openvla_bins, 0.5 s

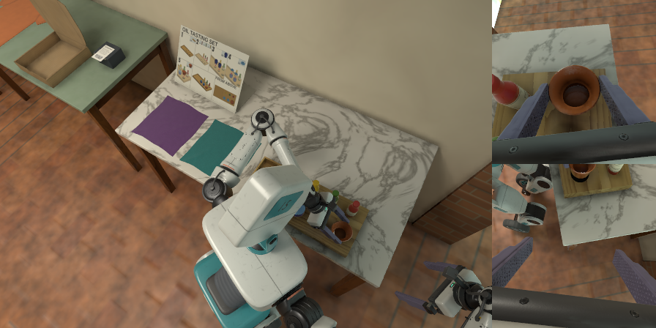R 518 356 940, -21 16 97, 78 -57 26, 128. L 361 252 1160, 64 61 46, -47 79 -40, 78. Base. Camera 1246, -6 -48 -87

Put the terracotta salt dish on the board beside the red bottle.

128 128 128 128 128 128 255 130 140 150 128 127 126 143 128 128 128
